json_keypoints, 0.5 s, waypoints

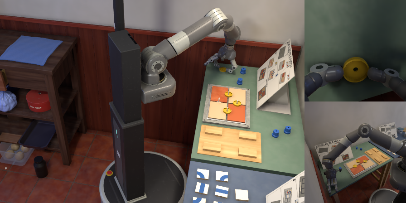R 668 219 10, -5 7 -100, -56 82 9, 39, tips 0 -31 158, 30 118 162, 0 31 160, -30 118 162. Base. Camera -595 -1475 1390, 31 71 -63, 92 -40 1
{"arm": {"points": [673.9, 209.7, 129.6, 684.9, 194.5, 7.5, 652.0, 242.7, 12.6], "thumb": [0.0, -31.4, 157.6], "index": [30.3, 117.8, 162.5], "middle": [0.0, 30.6, 160.2], "ring": [-30.3, 118.2, 162.1]}, "base": [0.0, 0.0, 0.000]}

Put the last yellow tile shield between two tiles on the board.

{"arm": {"points": [660.0, 192.1, 193.0, 666.8, 181.3, 71.7, 642.2, 217.3, 75.0], "thumb": [0.0, -28.3, 156.3], "index": [30.3, 102.5, 172.7], "middle": [0.0, 23.6, 157.2], "ring": [-30.3, 103.1, 172.2]}, "base": [-0.2, 0.0, 0.000]}
